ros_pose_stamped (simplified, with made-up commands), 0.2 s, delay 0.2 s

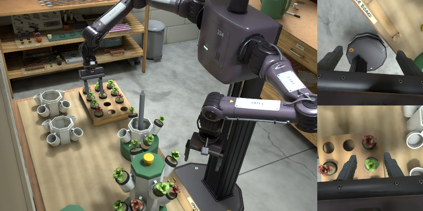R 546 -307 148, 2 46 -89, 100 -3 0, 55. L 324 303 189, 0 0 -100, 69 -72 0, 110. Base. Camera 926 983 1138, -39 -68 -62, -89 44 8
right_pose: {position: {x: 0.5463, y: -0.3065, z: 0.1480}, orientation: {x: -0.698, y: -0.676, z: -0.170, w: 0.162}}
right_gripper: {position: 0.0549}
left_pose: {position: {x: 0.3240, y: 0.3032, z: 0.1887}, orientation: {x: 0.928, y: 0.374, z: 0.000, w: 0.000}}
left_gripper: {position: 0.1097}
base: {forward: 0.0000, left: 0.0000, turn_left: 0.000}

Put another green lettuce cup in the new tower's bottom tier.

right_pose: {position: {x: 0.5449, y: -0.3249, z: 0.1431}, orientation: {x: -0.693, y: -0.678, z: -0.174, w: 0.169}}
left_pose: {position: {x: 0.3243, y: 0.3032, z: 0.1888}, orientation: {x: 0.928, y: 0.374, z: 0.000, w: 0.001}}
